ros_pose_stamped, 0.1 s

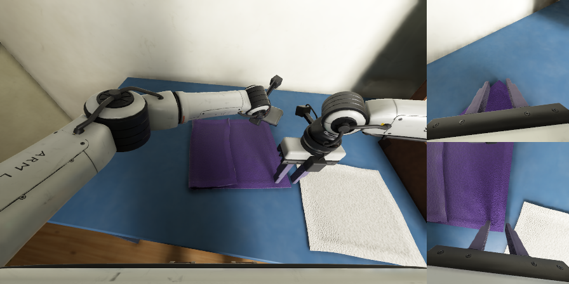R 367 -219 23, 0 5 -100, 0 -100 -5, 42. L 623 -204 27, 54 -39 -75, -58 -81 0, 46. Base. Head 0 52. Camera 145 0 478, 62 0 -78, 0 -100 0
right_pose: {position: {x: 0.3668, y: -0.2187, z: 0.0226}, orientation: {x: -1.000, y: 0.001, z: 0.001, w: 0.023}}
right_gripper: {position: 0.0421}
left_pose: {position: {x: 0.6231, y: -0.2037, z: 0.0273}, orientation: {x: 0.890, y: -0.285, z: 0.339, w: 0.108}}
left_gripper: {position: 0.0461}
base: {forward: 0.0000, left: 0.0000, turn_left: 0.000}
head: {pan: 0.001, tilt: 0.900}

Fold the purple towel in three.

right_pose: {position: {x: 0.3668, y: -0.2187, z: 0.0196}, orientation: {x: -1.000, y: 0.001, z: 0.001, w: 0.023}}
left_pose: {position: {x: 0.6231, y: -0.2037, z: 0.0233}, orientation: {x: 0.890, y: -0.285, z: 0.339, w: 0.108}}
